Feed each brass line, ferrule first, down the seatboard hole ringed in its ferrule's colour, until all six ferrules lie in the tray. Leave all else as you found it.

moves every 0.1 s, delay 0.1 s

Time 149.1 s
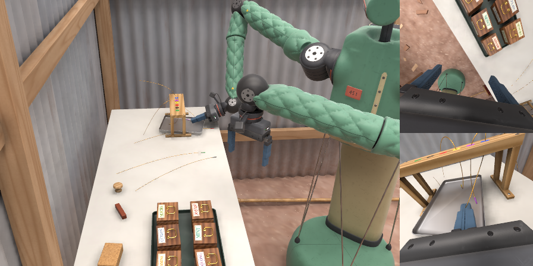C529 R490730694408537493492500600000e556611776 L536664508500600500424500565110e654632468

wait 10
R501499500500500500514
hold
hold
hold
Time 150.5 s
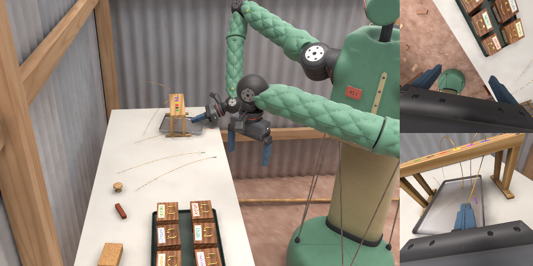C529 R490730694408537493492500600014e556611776 L536664508500600500424500565110e654632468

hold
R501499501500500496500
R501499501501500491500
R501499501502500486500
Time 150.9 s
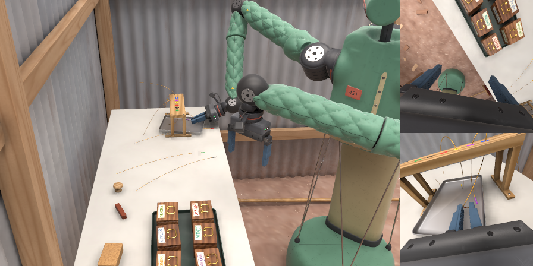C529 R490730694409541493492500600014e557609776 L536665508500600500424500565110e654632468

R501499501502500482500
R501498501501500481500
R501498500501500481500
R500498500501500481500
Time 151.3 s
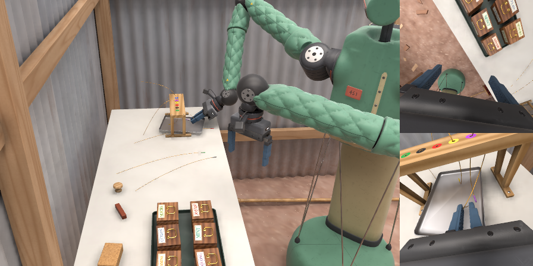C529 R490731694423563494492500600014e561598774 L536665508500600500424500565110e654632468

R501499500502500481500e487471479
R501499500502499481500
R501499500501500482500
R501499501501500482500e481474471
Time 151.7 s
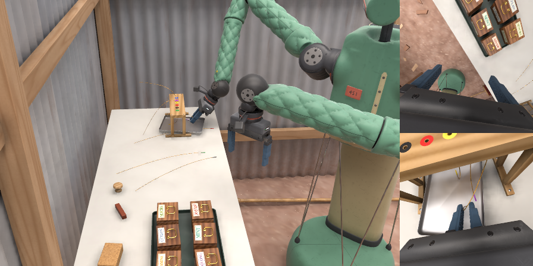C529 R489731694443582496491499600014e557585765 L536665508500600500424500565110e654632468

R502499501502500481500e481479472
R502500500502500481500e479482472
R502500500501500482500e477484470
R501500501501500486500
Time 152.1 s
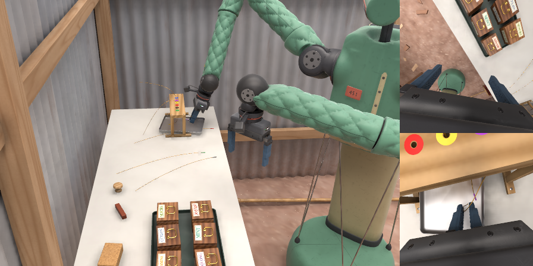C529 R490731694467594498491499600014e550575754 L536664508500600500424500565110e654632468

R501499501501500490500
R502499500
R502499500500500498500
hold
